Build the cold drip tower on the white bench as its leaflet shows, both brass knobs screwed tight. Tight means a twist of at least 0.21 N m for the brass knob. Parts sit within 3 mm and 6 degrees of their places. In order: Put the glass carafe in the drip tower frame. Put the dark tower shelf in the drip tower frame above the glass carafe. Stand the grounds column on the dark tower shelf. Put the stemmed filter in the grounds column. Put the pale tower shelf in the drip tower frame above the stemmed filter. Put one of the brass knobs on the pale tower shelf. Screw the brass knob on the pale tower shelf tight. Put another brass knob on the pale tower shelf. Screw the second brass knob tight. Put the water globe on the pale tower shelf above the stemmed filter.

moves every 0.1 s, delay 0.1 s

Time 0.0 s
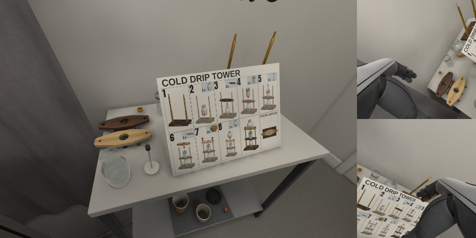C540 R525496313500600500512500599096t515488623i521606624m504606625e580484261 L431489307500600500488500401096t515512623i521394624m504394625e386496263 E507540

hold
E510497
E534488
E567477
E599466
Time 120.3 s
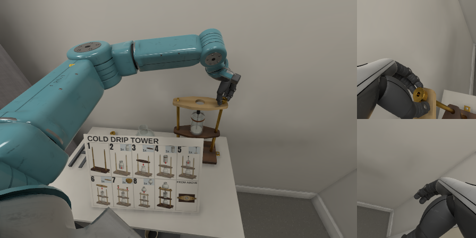C542 R676562277500600500555500584086t515496624i524597626m506597625e625533199 L541576363500600500437500423027t516473624i524431625m506432625e451533336 E533542

L501499499500443500500e545489492
L500500500501443500500t499500500m500501500
L500500500501442501500t499497500i500504500m500504500e554493483
L500501499500445501500t499501500
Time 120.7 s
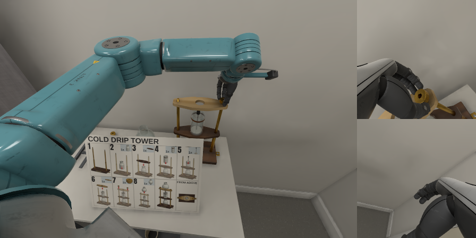C542 R676562277500600500555500584086t515496624i524597626m506597625e625533199 L541576364501600500513500401028t515474624i524432625m506432625e468531334 E533542

L501500499500479501500i500504500m500504500
L500501499499523501500t501497500i500499500m500499500
L498500500499550500500t501491498i500502499m500501499
L499500500500557500500t501486497i499504499m500504498e447499515
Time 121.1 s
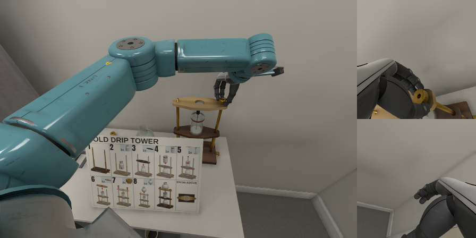C542 R676562277500600500555500584086t515496624i524597626m506597625e625533199 L541576364500600500511500401024t515473624i524434625m506435625e471530333 E533542

L500500500500557500500t501486496
L500500500499557500500t501487497i499507499m500505499
L500500500499556500500i499508498
L500500499499554499500e474508502
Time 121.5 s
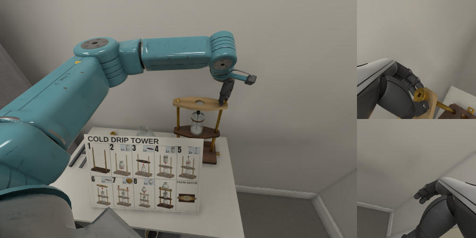C542 R676562277500600500555500584086t515496624i524597626m506597625e625533199 L541576364499600500443500418021t516470624i523433626m506436624e456531336 E533542

L501500499499551499500t500489497
L500500499499549500500
L500500499499548500500t500493498i500506498m500504498
L500500499499549500500t501498500i500501500m500501500
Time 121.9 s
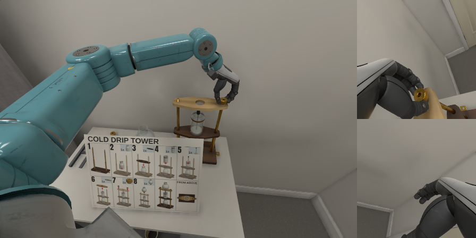C542 R676562277500600500555500584086t515496624i524597626m506597625e625533199 L541576364499600500403499477021t515470624i524433626m506436625e449536336 E533542

L500500498499547500500t501501500i500499500m500499500
L500500498500532499500t501501500i499498500m500499500
L500501498500514500500t500502500i500498500m500498500
Lt500502500i500497500m500498500
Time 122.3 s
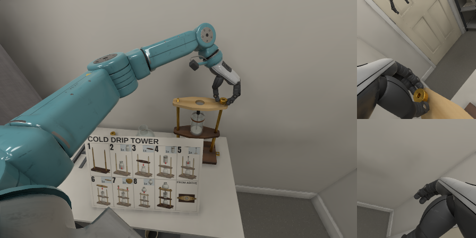C542 R676562277500600500555500584086t515496624i524597626m506597625e625533199 L541576364501600500405501531025t515472624i523432625m506434625e460540336 E533542

L500500499i500498500
Li500499500
L500500500500491500500
L500500501500472500500m500499500
